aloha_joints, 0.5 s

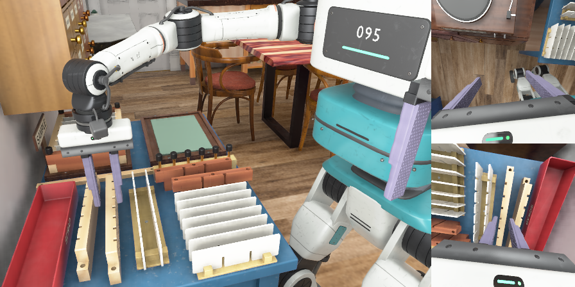R joints 87 27 -96 62 -89 82 -42, 591 -212 827, 0 0 -100, 97 -23 0, 33. L joints 108 69 -79 124 112 -109 60, 330 290 1029, 0 0 -100, 0 -100 0, 128. Torso joints 316. Base. Camera 676 406 1263, -43 -77 -47, -87 49 0
[1.890, 1.204, -1.383, 2.170, 1.955, -1.897, 1.040, 1.00, 1.523, 0.475, -1.674, 1.078, -1.546, 1.437, -0.740, 0.26, 0.316, 0.000, 0.000, 0.000]

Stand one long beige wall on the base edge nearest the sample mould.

[1.890, 1.205, -1.383, 2.170, 1.955, -1.897, 1.041, 1.00, 1.450, 0.456, -1.697, 1.050, -1.585, 1.362, -0.739, 0.26, 0.316, 0.000, 0.000, 0.000]
